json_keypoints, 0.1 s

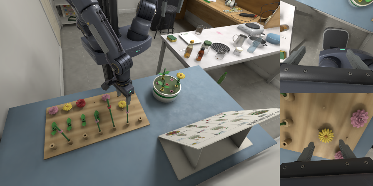R 481 -243 67, 0 0 -100, -99 -11 0, 65. L 296 193 351, 0 0 -100, 0 -100 0, 110. Camera 863 -456 632, -49 41 -76, 59 81 6
{"right": {"points": [481.1, -243.4, 187.2, 523.7, -238.6, 67.3, 438.8, -248.1, 67.2]}, "left": {"points": [296.7, 192.5, 470.6, 296.4, 127.5, 350.6, 296.4, 257.5, 350.7]}}

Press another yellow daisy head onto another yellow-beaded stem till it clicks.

{"right": {"points": [482.0, -247.3, 181.5, 523.4, -236.2, 61.5, 440.8, -258.3, 61.5]}}
